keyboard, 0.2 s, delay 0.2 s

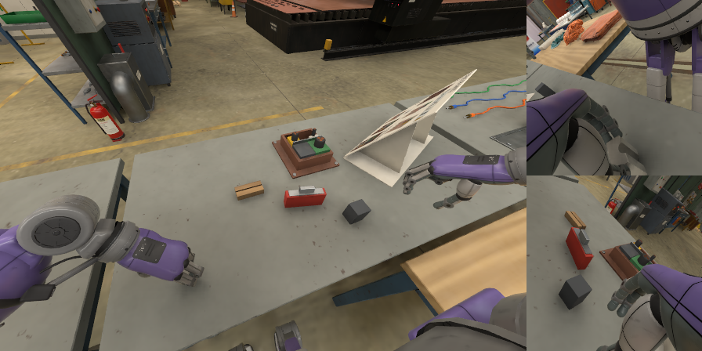R 381 349 230, 0 100 0, -69 0 72, 47, tips 15 16 124, 24 78 126, 6 78 125, -10 40 66. L -180 428 80, 0 100 0, -99 0 15, 32, tips 15 -23 124, 23 -70 125, 7 -71 125, -10 -40 63. Base. Head -19 50. Camera 491, 0 77 64, 100 0 0

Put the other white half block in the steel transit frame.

L> r5 x15 index 0 0 1 ring 0 0 -2
